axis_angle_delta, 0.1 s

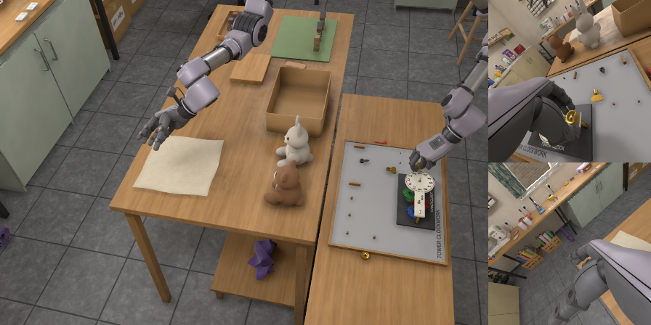R 774 -275 354, 87 -8 -49, -31 -86 -40, 96, tips 15 -12 123, 26 105 124, 5 106 125, -16 106 122, -40 102 103. L 216 387 90, 1 -3 -100, -76 64 -3, 29, tips 15 -25 124, 22 -69 126, 5 -69 125, -12 -42 61, -27 -39 55. Base. Camera 1383 536 1305, -53 -41 -74, -55 83 -6

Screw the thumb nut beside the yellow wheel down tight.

right position: 0.0 0.0 0.0; rotation: -0.90 -0.21 -0.38 0.1; thumb: 0.0 0.0 0.0
left position: 0.0 -0.2 0.0; rotation: 0.02 -0.03 1.00 19.9; gripper: 3.0; thumb: 0.0 0.0 0.0; index: 0.0 0.0 0.0; middle: 0.0 0.0 0.0; ring: 0.0 0.1 0.5; little: 0.0 0.1 0.3
base: 0.0 0.0 0.0
